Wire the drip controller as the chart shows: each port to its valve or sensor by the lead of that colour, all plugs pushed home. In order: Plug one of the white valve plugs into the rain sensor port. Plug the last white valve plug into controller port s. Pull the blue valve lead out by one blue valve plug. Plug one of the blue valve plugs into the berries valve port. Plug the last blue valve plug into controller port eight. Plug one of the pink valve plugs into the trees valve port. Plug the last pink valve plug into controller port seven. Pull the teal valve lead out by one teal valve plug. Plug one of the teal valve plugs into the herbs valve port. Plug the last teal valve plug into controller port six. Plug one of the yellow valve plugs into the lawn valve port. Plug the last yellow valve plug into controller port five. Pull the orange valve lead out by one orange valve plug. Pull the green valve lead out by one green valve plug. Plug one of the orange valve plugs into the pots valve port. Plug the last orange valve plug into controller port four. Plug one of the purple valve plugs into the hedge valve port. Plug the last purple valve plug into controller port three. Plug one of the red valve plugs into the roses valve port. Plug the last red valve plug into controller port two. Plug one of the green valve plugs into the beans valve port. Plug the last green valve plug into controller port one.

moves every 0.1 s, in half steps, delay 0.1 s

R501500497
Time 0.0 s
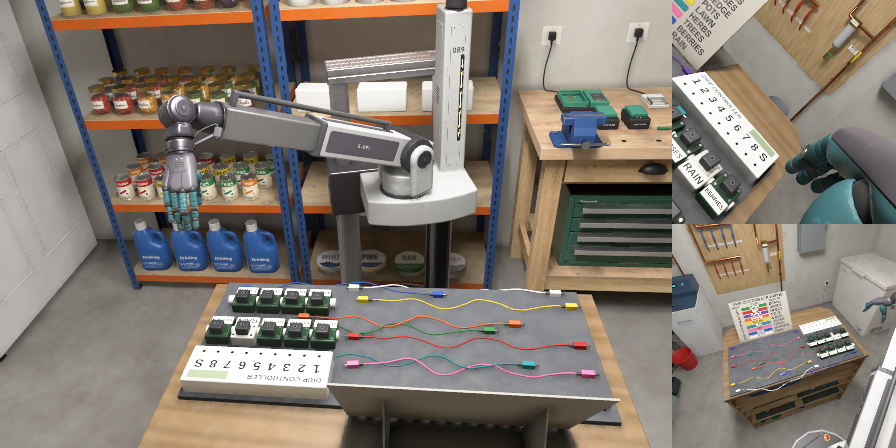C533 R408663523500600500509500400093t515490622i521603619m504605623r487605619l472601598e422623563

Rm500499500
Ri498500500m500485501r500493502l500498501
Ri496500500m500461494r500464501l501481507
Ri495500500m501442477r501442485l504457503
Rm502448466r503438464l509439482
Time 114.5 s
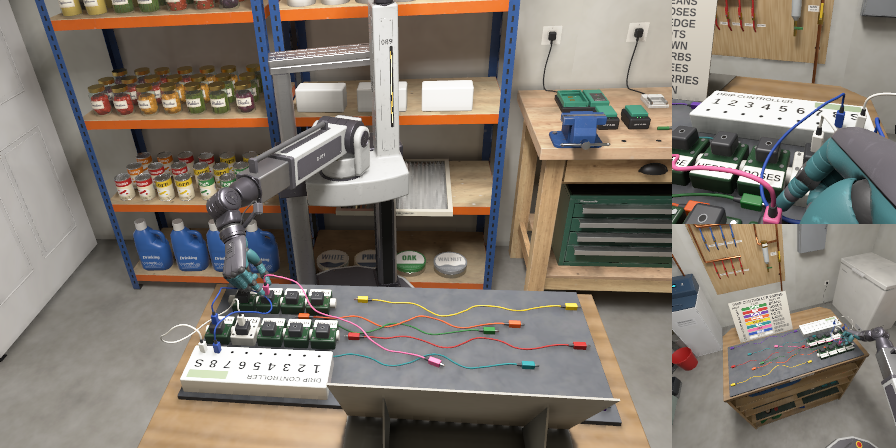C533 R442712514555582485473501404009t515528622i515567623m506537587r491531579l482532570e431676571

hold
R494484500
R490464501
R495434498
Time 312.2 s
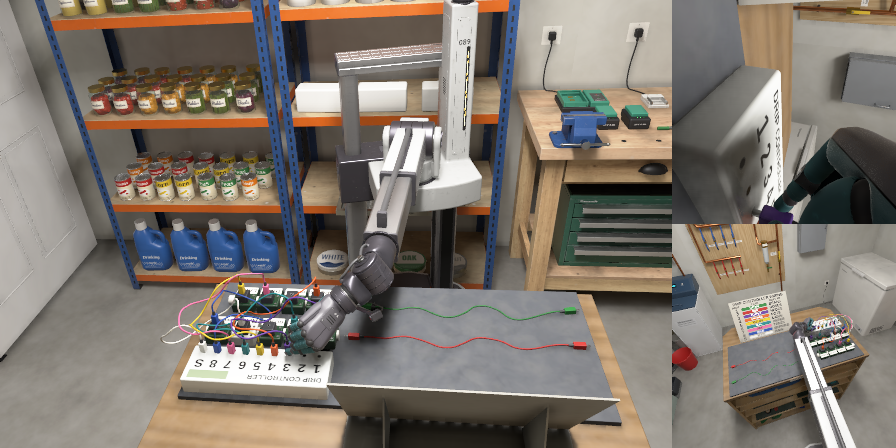C533 R462713464421557523473500404000t514541621i516563622m507532570r492529564l482531556e513682504

hold
hold
Rt509531481i507465484
hold
R498506501
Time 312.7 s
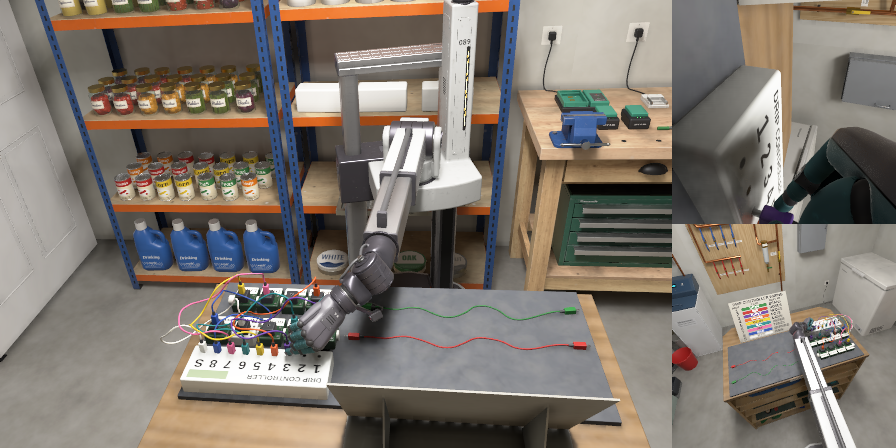C533 R462713464421557523473500404000t514541621i516563622m507532570r492529564l482531556e513682504

R498508501
R498510501
R498512501
R498512501
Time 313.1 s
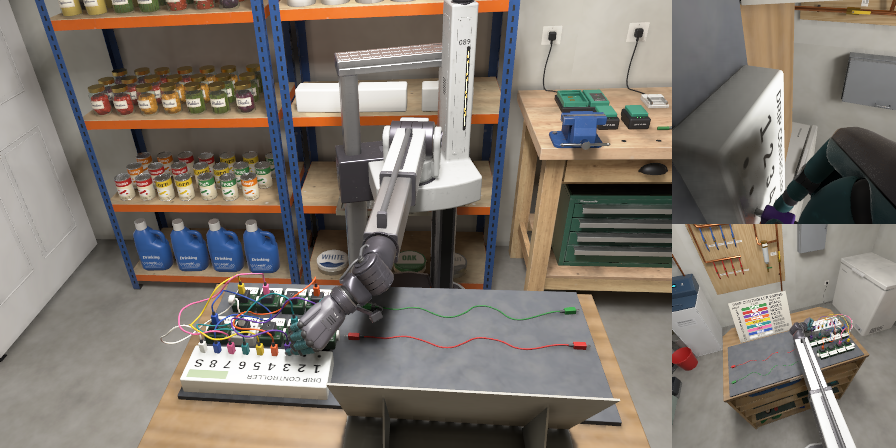C533 R462714464421557522473500404000t515542621i516562622m507532570r492529564l482531556e513683505

R496514501
R496514501
R496514501t509530482i507465485
R496516501
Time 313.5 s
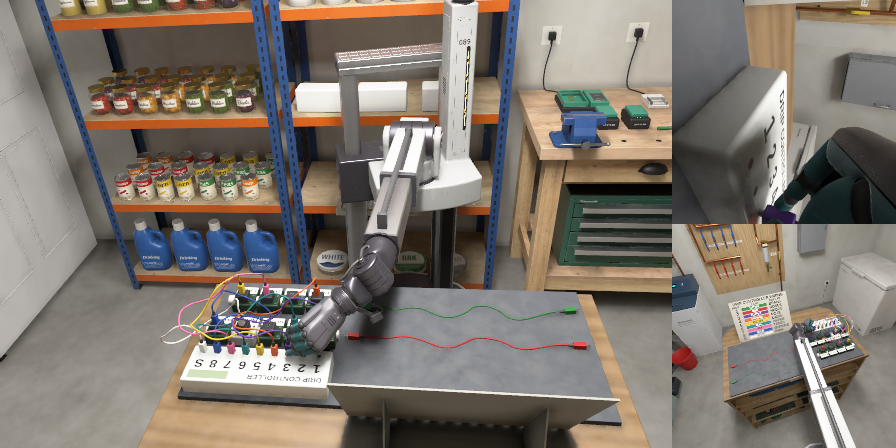C533 R462715464421557522473500404000t515542621i516563622m507532570r492529564l482531556e513683505

R496516501
R496516501i508463484
hold
R496510499
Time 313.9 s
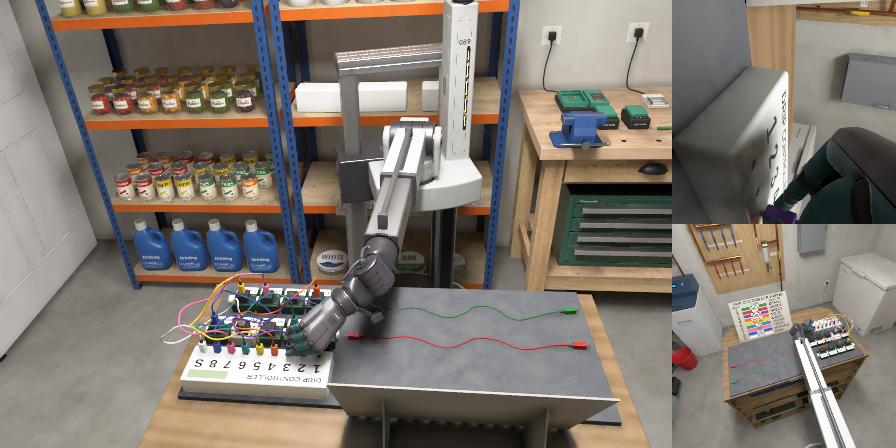C533 R462715464421557522473499404000t515542620i515564622m507532570r492529564l482531556e513684505

R496506499
hold
hold
R497506499
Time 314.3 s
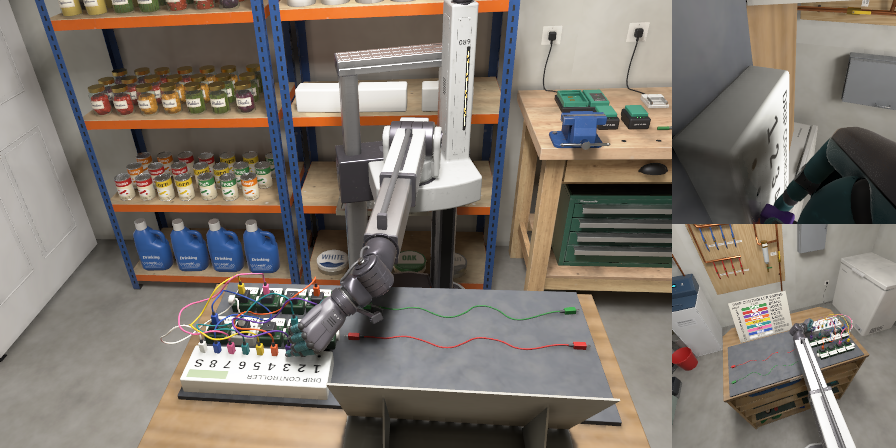C533 R462715464421557522473500404000t517542621i516563622m507532570r492529564l482531556e513684505

R497508497
R495510498
R496512499
R497514499
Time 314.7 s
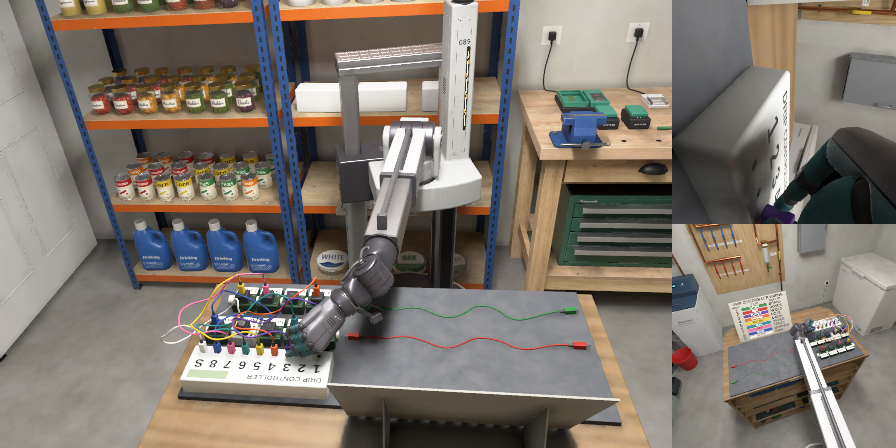C533 R462715464421557522473500404000t517542621i516563622m507532570r492529564l482531556e513684505

R497514499t507529483
R496516499
hold
R496510499i507464484
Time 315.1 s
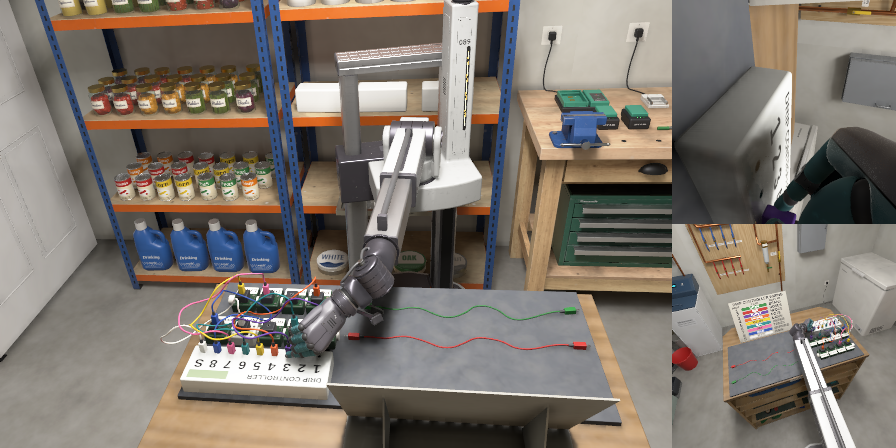C533 R462716464421557522473500404000t515542620i516563622m507532570r492529564l482531556e513684505

R496506499
R496506499
hold
hold
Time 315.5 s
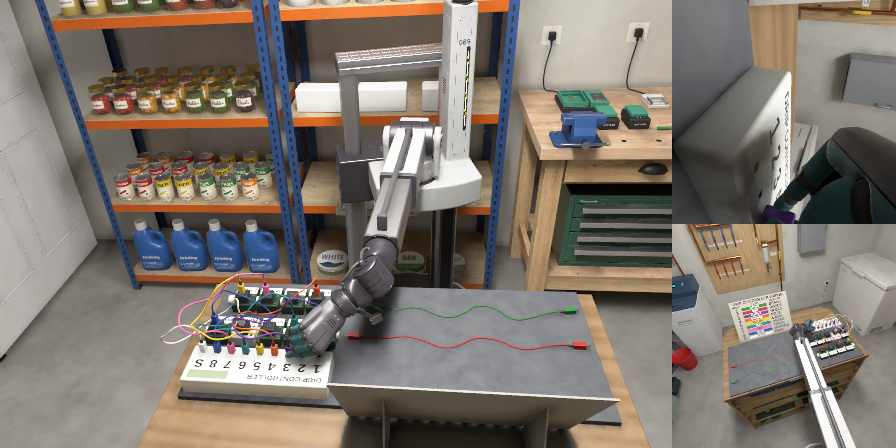C533 R462716464421557522473500404000t516542621i516563622m507532570r492529564l482531556e513684505

R497504499t504516493i503481494
R497500499t499500500i499500500r500500501
Rt500499500i500501500r500500501
Rr500500499
Rt500500499i500501500r500500499
R499500496t500500499
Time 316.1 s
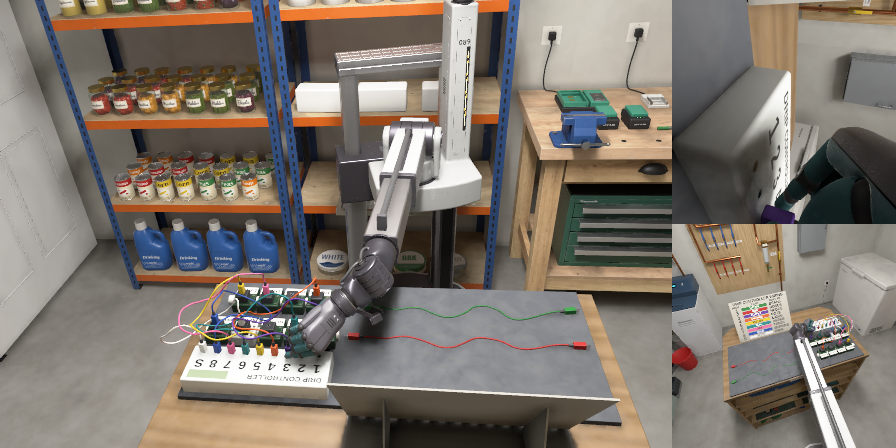C533 R462716464421558523473500404000t515540621i515565623m507532570r492529565l482531557e513684504

R498500494t500495499i499504500m500500501r500500501
R498500494t500489500i500505500m500500503r500500503l500500502
Rt500488501i500503501m499502510r499501510l500500509
Rt500492501i500500501m499501508l500500506
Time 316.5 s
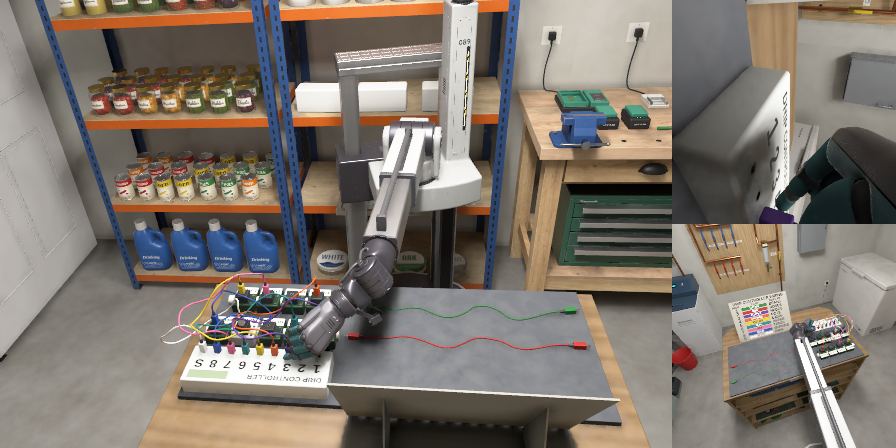C533 R462716463421557523473500404001t515535620i515568623m507532571r492529565l482531557e512684504

Rt500498501i500498500l500501509
Ri500497500m500501506r500501503
Rr500501503l500501503
Rm500501505l500501502
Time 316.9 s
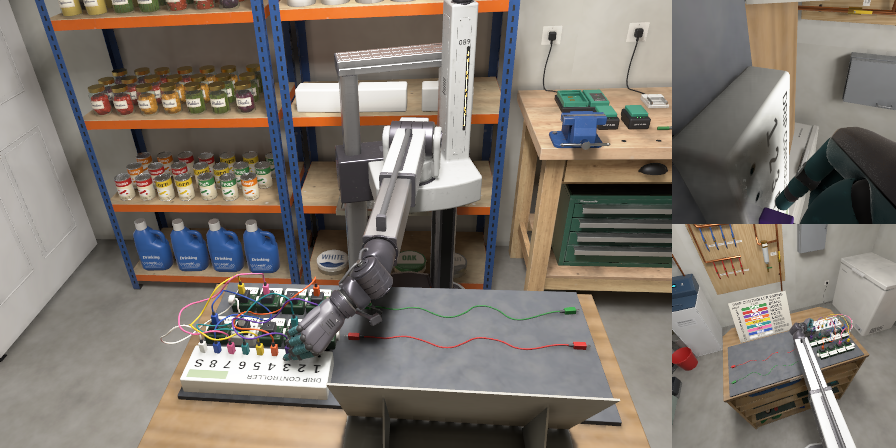C533 R462716463421557523473500404009t515527622i515568623m506533579r491530574l482531566e512684504

R502502499m500502504r500501502l500501502
Rl500501503
hold
hold
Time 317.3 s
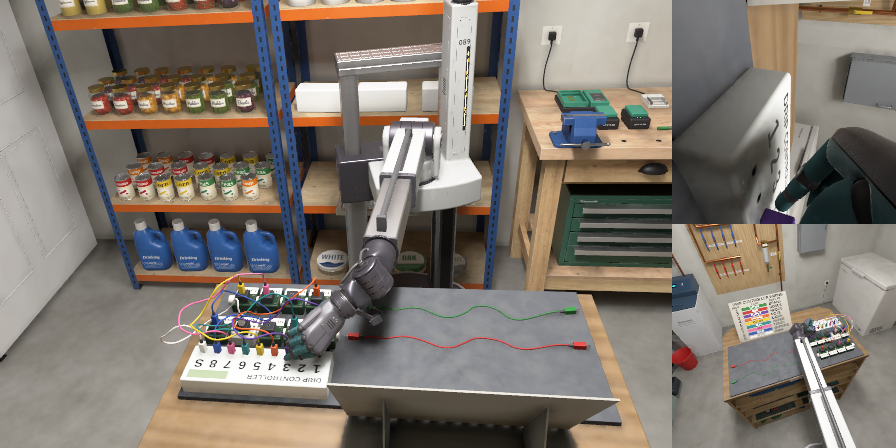C533 R462716463421557523473500404008t515528622i515567623m507536586r491531578l482532569e512684504

R506482498
R513460495
R523430492
R531406491
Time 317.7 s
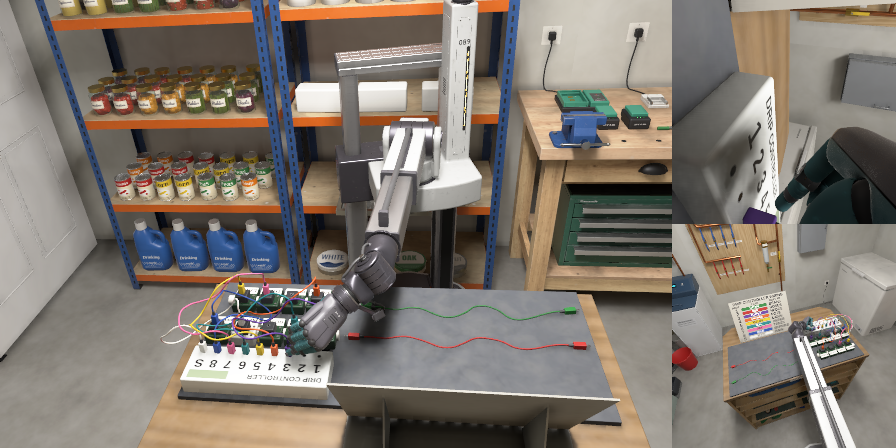C533 R464710463421557523473500404008t515528622i515567623m507536586r491532578l482532570e514681503

R537394491
R539394490500498500500
R542396491500496500500
R547398496
